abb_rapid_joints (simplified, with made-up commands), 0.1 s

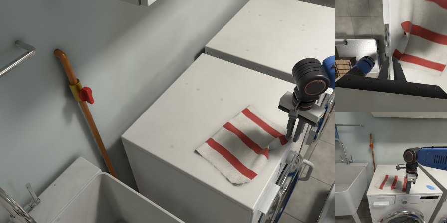R joints -36 -10 108 0 82 -44, 622 188 23, 0 0 -100, 99 -17 0, 15. Camera 494 956 939, 46 -51 -73, -81 -58 -10
MoveAbsJ [-36.4,-9.8,107.9,-0.1,81.9,-44.0], v10, fine, tool0;
g_MoveTo 15.4;

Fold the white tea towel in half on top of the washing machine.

MoveAbsJ [-36.4,-9.8,108.6,0.0,81.1,-44.0], v50, fine, tool0;
g_MoveTo 13.2;
